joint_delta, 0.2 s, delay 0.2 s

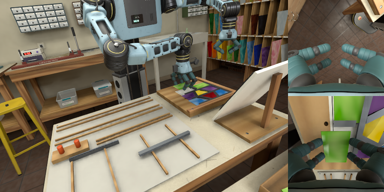R joints 48 14 -81 99 50 -93 95, 349 23 884, 0 0 -100, 97 -25 0, 49, tips 19 -33 117, 19 33 117, -19 33 117, -19 -33 117. L joints 107 77 -124 118 -95 73 -109, 397 332 979, 0 0 -100, -86 -51 0, 20, tips 19 18 109, 19 -18 109, -19 -18 109, -19 18 109. Torso joints 795. Base. Camera 818 -554 1211, -74 52 -43, 62 77 -13

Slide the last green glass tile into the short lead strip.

R488497490476486523490485t500502500i500494498m500495499r500505499 L500500500500500500500501t500500500i500500500m500500500r500500500 B500500500
